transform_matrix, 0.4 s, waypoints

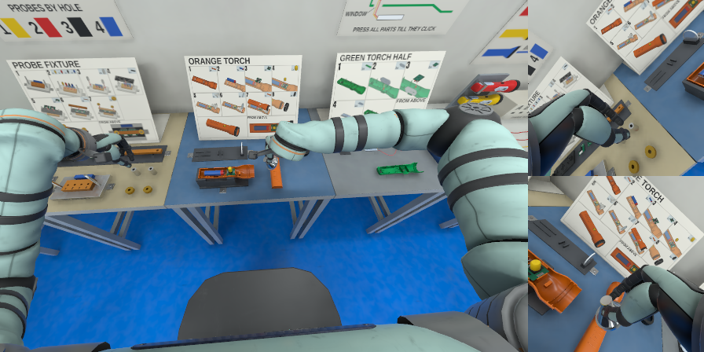R 501 -46 909, 0 14 -99, 100 0 0, 5, tips 13 26 104, 15 50 106, 5 37 54. L 466 340 968, 0 0 -100, -100 0 0, 2, tips 13 -29 105, 13 -50 106, 5 -37 62. Base. Head -4 48. Camera 140 -5 1348, 55 -4 -83, -7 -100 1
right matrix: 0.001 1.000 0.001 0.501 0.990 -0.001 0.138 -0.046 0.138 0.001 -0.990 0.909; gripper: 0.005; thumb: 0.013 0.026 0.104; index: 0.015 0.050 0.106; middle: 0.005 0.037 0.054
left matrix: -0.002 -1.000 -0.003 0.466 -1.000 0.002 -0.001 0.340 0.001 0.003 -1.000 0.968; gripper: 0.002; thumb: 0.013 -0.029 0.105; index: 0.013 -0.050 0.106; middle: 0.005 -0.037 0.062
base: 0.000 0.000 0.000
head: -0.066 0.844

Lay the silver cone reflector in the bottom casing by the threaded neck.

right matrix: 0.008 1.000 -0.002 0.496 0.928 -0.008 -0.372 0.029 -0.372 0.001 -0.928 0.909; gripper: 0.000; thumb: 0.015 0.040 0.099; index: 0.016 0.035 0.100; middle: 0.005 0.037 0.053
left matrix: -0.003 -1.000 -0.002 0.465 -1.000 0.003 -0.003 0.341 0.003 0.002 -1.000 0.968; middle: 0.005 -0.036 0.062
